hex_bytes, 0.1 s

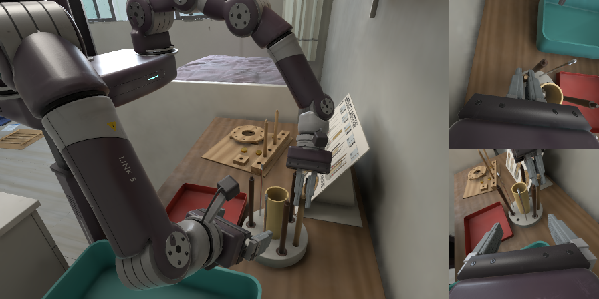R 16 372 333, 47 57 68, 82 1 -57, 94. L 162 411 437, -22 76 -61, -94 0 34, 13. Base. Camera 598, -2 52 86, 100 4 0

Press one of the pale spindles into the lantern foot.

8008008008008008000007FD8018048007F57FEB78800800800
